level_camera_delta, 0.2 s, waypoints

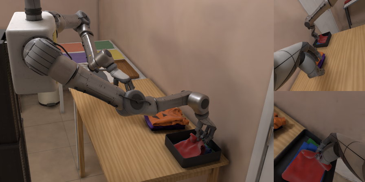R 343 894 1295, -26 96 -10, 90 28 34, 0, tips 18 45 133, 24 61 135, 6 61 134, -11 57 131. L -45 785 1531, 12 99 -7, -87 14 47, 35, tips 14 -25 134, 25 -76 135, 6 -76 135, -11 -77 131. Base. Camera 1747, 2 44 90, 100 -4 0

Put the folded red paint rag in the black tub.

R504504501500500501500t501514494i499491496m500496498r500501500 L500500500500500500501t500500500i500500500m500500500r500500500 B500500500
